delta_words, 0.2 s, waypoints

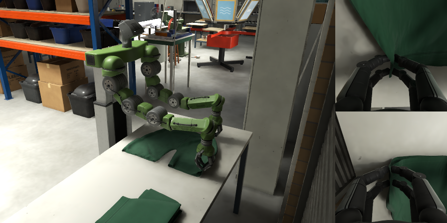R 207 885 1246, -2 100 2, -86 -3 50, 0, tips 19 -9 144, 18 6 142, -18 8 143, -18 -8 143. L 324 902 1647, -2 100 1, -87 -3 50, 0, tips 19 9 144, 18 -6 143, -18 -8 143, -18 7 143. Base. Camera 1702, 0 41 91, 100 -1 0

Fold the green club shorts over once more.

R left 11 up 29 away 6 tipaway 0t500523486i500470481m500467478r500533478 L left 6 up 17 away 4 tipright 1t500476486i500531479m500533479r500467478 B500500500
